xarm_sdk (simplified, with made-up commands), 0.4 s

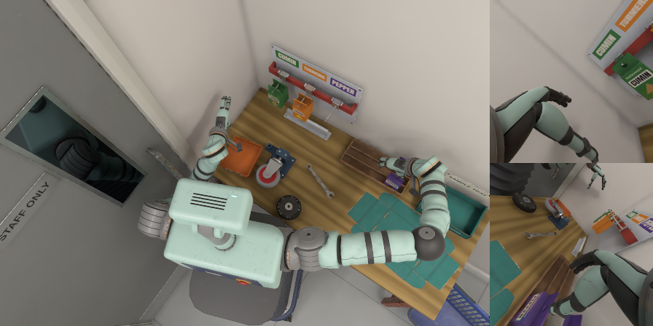R 408 -464 1005, 5 -1 -100, 41 91 1, 66, tips 12 0 104, 18 78 105, 3 78 106. L 490 148 1123, 64 9 -76, -76 -11 -65, 81, tips 13 10 103, 18 -89 104, 3 -90 105. Base. Camera -110 -254 2406, 30 21 -93, 23 -96 -15
right.set_servo_cartesian([407.8, -464.1, 1005.4, 179.3, 2.9, 155.6])
right.set_gripper_position(692)
right.move_thumb(12.5, 0.2, 104.3)
right.move_index(17.9, 78.4, 105.4)
right.move_middle(3.1, 78.2, 105.6)
left.set_servo_cartesian([490.2, 147.9, 1123.1, -139.7, -0.1, -82.1])
left.set_gripper_position(850)
left.move_thumb(12.7, 10.3, 103.3)
left.move_index(17.8, -89.1, 104.2)
left.move_middle(3.4, -89.6, 105.2)
base.move(0.0, 0.0, 0.0)

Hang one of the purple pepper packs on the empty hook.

right.set_servo_cartesian([405.7, -497.1, 991.1, 179.8, 2.9, 155.2])
right.set_gripper_position(694)
right.move_thumb(12.7, -0.7, 104.2)
right.move_index(17.8, 77.8, 105.6)
right.move_middle(3.2, 78.4, 105.6)
left.set_servo_cartesian([490.0, 148.1, 1123.2, -139.7, 0.0, -82.0])
left.move_index(17.8, -89.0, 104.3)
left.move_middle(3.4, -89.5, 105.3)
base.move(-0.2, -0.1, 0.0)
